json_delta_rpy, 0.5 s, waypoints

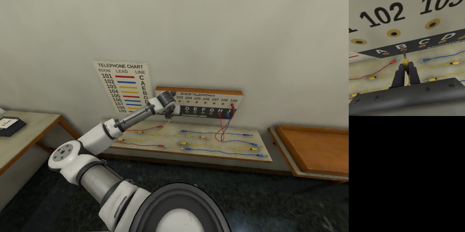R 743 84 183, 49 0 -87, 2 -100 1, 13. Base. Camera 250 8 683, 70 7 -71, 10 -99 0

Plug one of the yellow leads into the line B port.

{"arm": {"position": {"x": 13.4, "y": 0.3, "z": -1.3}, "rotation": {"roll": 0.1, "pitch": -0.2, "yaw": 0.0}, "grip": 0.00}}
